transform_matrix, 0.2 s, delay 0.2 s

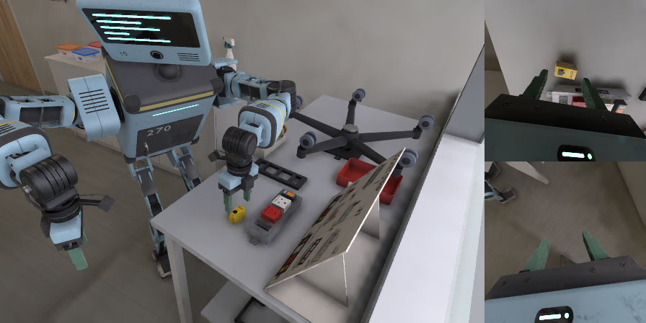R 556 -400 120, 0 -1 -100, 98 -18 0, 65. L 567 12 71, -1 -1 -100, -20 98 -1, 65. Base. Camera 1112 -351 681, -67 46 -58, 55 83 2
right matrix: 0.175 0.985 0.002 0.556 0.985 -0.175 -0.006 -0.400 -0.005 0.003 -1.000 0.120; gripper: 0.065
left matrix: -0.981 -0.196 -0.010 0.567 -0.196 0.981 -0.007 0.012 0.011 -0.005 -1.000 0.071; gripper: 0.065
base: 0.000 0.000 0.000

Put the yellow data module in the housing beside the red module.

left matrix: -0.981 -0.195 -0.016 0.567 -0.195 0.981 -0.002 0.011 0.016 0.002 -1.000 0.041
